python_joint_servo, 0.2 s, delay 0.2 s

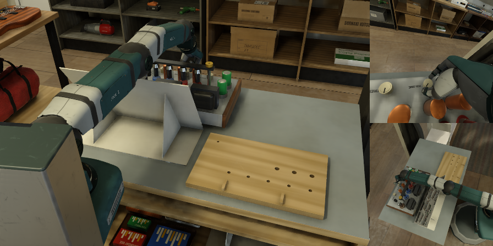R joints 13 80 24 45 40, 847 -148 91, 10 37 -92, 70 -69 -20, 16, tips 15 25 124, 15 70 126, 7 43 74. Torso joints 648. Base. Camera -436 -345 767, 80 13 -59, 14 -99 -3
arm.servo_j([0.228, 1.403, 0.414, 0.783, 0.696])
arm.gripper.move(0.016)
arm.move_thumb(0.015, 0.025, 0.124)
arm.move_index(0.015, 0.070, 0.126)
arm.move_middle(0.007, 0.043, 0.074)
torso.move(0.648)
base.move(0.000, 0.000, 0.000)

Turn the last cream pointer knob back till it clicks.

arm.servo_j([0.229, 1.353, 0.477, 0.746, 0.592])
arm.gripper.move(0.011)
arm.move_thumb(0.015, 0.029, 0.125)
arm.move_index(0.015, 0.063, 0.126)
